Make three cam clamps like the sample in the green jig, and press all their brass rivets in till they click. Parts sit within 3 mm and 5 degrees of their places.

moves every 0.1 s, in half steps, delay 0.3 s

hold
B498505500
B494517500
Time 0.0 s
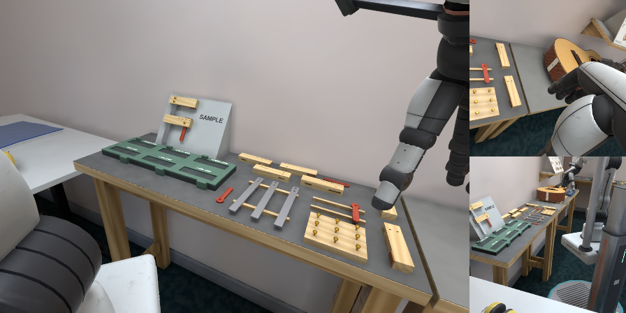C525 R564536312500600501594500535136t521485675i530648677m506649678r482650673l460647646e432470286

R497498503 B490528500
B488532500
B490525500
hold
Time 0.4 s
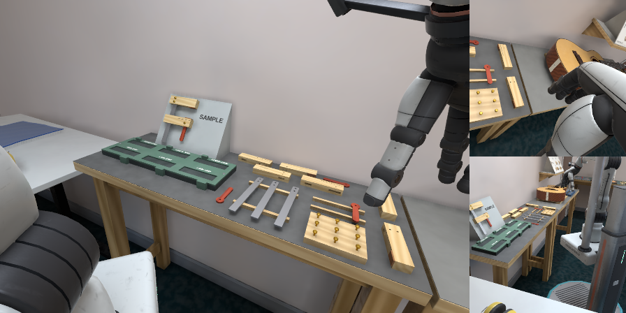C525 R562536315499600501594500535136t521485675i530648677m506649678r482650673l460647646e430470289

hold
hold
hold
hold
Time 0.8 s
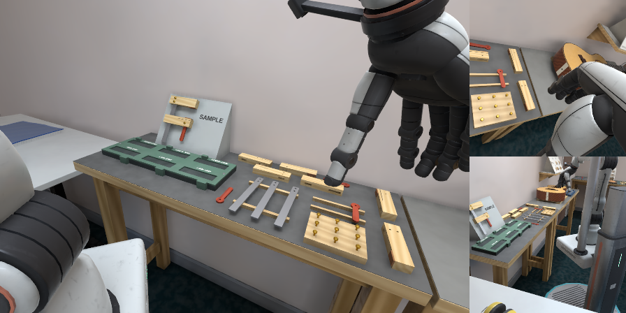C525 R555536323500600500594500535136t521484675i530648677m506649678r482650673l460647646e423470297

hold
hold
hold
R500512498e500512500
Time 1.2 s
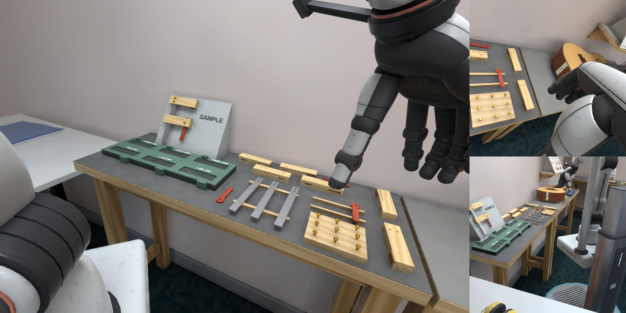C525 R555536322500600501594500535136t521484675i530648677m506649678r482650673l460647646e423470297

R500528500e500530500
R500542500e500542500
R500542500e500542500
R500538498e500540500
R500522498e500528500
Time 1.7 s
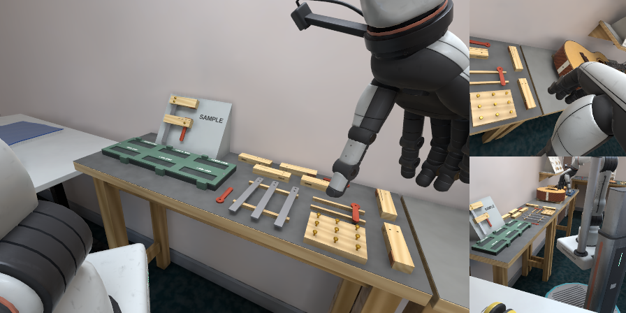C525 R555541322499600501594500535136t521484675i530648677m506649678r482650673l460647646e423473297

hold
hold
hold
hold
